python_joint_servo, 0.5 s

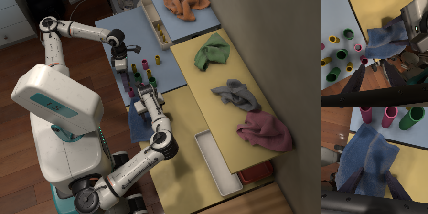R joints 95 -14 -111 78 99 -65 -4, 371 155 27, 1 8 -100, 100 6 2, 72. L joints 118 88 -116 127 -71 83 -156, 309 300 134, -7 -30 -95, -23 -92 31, 60. Torso joints 301. Base. Camera 267 -600 1515, 9 46 -88, 93 -35 -9
right.servo_j([1.658, -0.241, -1.929, 1.367, 1.725, -1.135, -0.064])
right.gripper.move(0.072)
left.servo_j([2.055, 1.527, -2.016, 2.209, -1.245, 1.456, -2.722])
left.gripper.move(0.060)
torso.move(0.301)
base.move(0.000, 0.000, 0.000)

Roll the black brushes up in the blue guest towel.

right.servo_j([1.710, -0.213, -1.891, 1.396, 1.782, -1.180, -0.072])
left.servo_j([2.057, 1.529, -2.014, 2.211, -1.244, 1.459, -2.721])
